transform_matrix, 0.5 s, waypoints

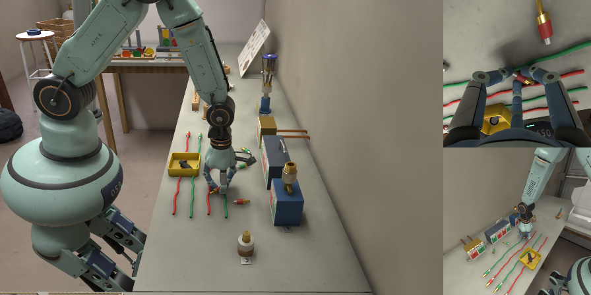R 377 13 16, 0 0 -100, -70 -71 0, 18, tips 0 -16 147, 14 8 147, -16 9 147. Camera 459 -748 618, -9 85 -52, 99 11 0
matrix: 0.714 -0.700 0.002 0.377 -0.700 -0.714 0.004 0.013 -0.002 -0.004 -1.000 0.016; gripper: 0.018; thumb: 0.000 -0.016 0.147; index: 0.014 0.008 0.147; middle: -0.016 0.009 0.147

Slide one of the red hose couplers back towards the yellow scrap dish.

matrix: 0.714 -0.700 0.002 0.376 -0.700 -0.714 0.004 0.013 -0.002 -0.004 -1.000 0.016; gripper: 0.000; thumb: 0.000 -0.011 0.144; index: 0.004 0.003 0.142; middle: -0.008 0.004 0.143
